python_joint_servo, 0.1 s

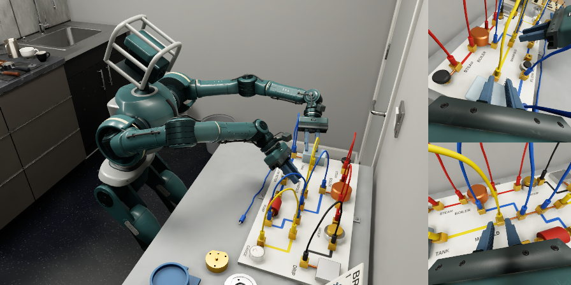R joints 117 14 -121 85 -114 65 85, 645 -89 79, 74 -19 -64, -14 -98 12, 24. L joints 94 24 -91 42 -41 70 -68, 666 108 79, 16 -76 -63, -98 -20 0, 24. Torso joints 275. Base. Camera 747 -1079 844, -31 78 -54, 93 36 -2
right.servo_j([2.050, 0.238, -2.120, 1.481, -1.981, 1.126, 1.484])
right.gripper.move(0.024)
left.servo_j([1.648, 0.420, -1.597, 0.725, -0.720, 1.218, -1.192])
left.gripper.move(0.024)
torso.move(0.275)
base.move(0.000, 0.000, 0.000)

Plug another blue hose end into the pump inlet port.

right.servo_j([2.092, 0.261, -2.088, 1.493, -1.852, 1.148, 1.266])
left.servo_j([1.686, 0.593, -1.613, 0.983, -0.747, 1.118, -1.068])
